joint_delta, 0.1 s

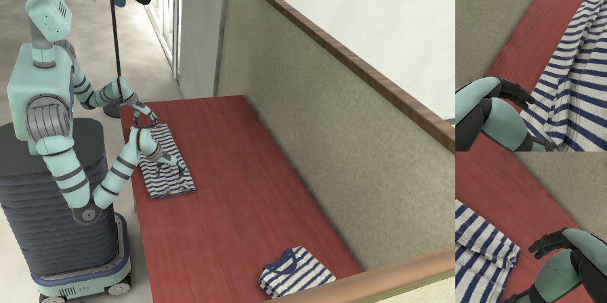R joints 14 24 -10 135 56 -128 77, 409 -228 900, 0 0 -100, 99 -11 0, 70, tips 13 -2 104, 18 81 105, 3 81 105. L joints 16 22 -30 140 53 -126 74, 354 114 890, 0 1 -100, -96 28 0, 60, tips 13 -3 105, 18 -75 106, 3 -76 105. Torso joints 256. Base. Camera 254 -1164 1818, 29 71 -64, 95 -28 11

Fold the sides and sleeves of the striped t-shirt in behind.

R512461465495462459548500t500500500i500500500m501500500 L520539515481551573415501t500500500i500500500m500500500
